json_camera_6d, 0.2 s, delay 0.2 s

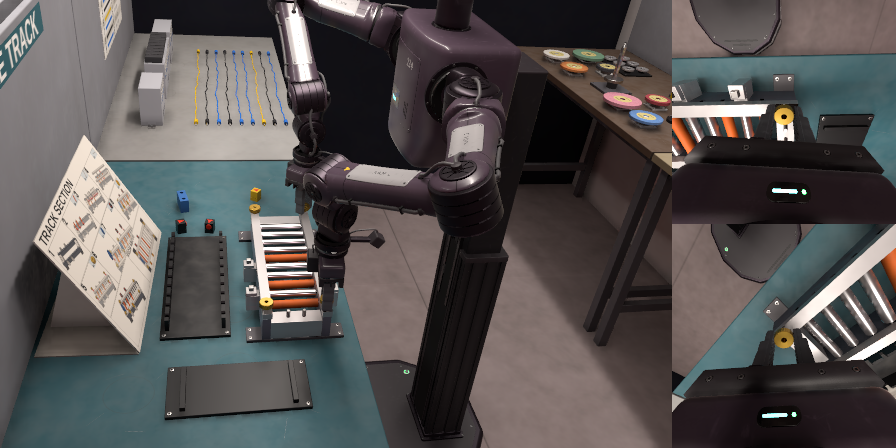R -79 -45 1569, -8 84 53, -49 43 -76, 26. L -19 151 1272, -8 84 53, 6 54 -84, 26. Base. Camera 898, 8 -84 -53
{"right": {"position": [-0.079, -0.045, 1.569], "rotation": [0.866, 0.327, -0.379, -0.493, 0.431, -0.756], "gripper": 0.026}, "left": {"position": [-0.019, 0.151, 1.272], "rotation": [0.995, 0.036, 0.097, 0.062, 0.540, -0.840], "gripper": 0.026}, "base": [0.000, 0.000, 0.000]}

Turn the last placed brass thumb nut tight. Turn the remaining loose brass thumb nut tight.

{"right": {"position": [-0.080, -0.044, 1.569], "rotation": [0.109, 0.538, -0.836, -0.990, -0.015, -0.140], "gripper": 0.016}, "left": {"position": [-0.018, 0.151, 1.272], "rotation": [0.628, 0.462, -0.626, -0.773, 0.283, -0.567], "gripper": 0.016}, "base": [0.000, 0.000, 0.000]}
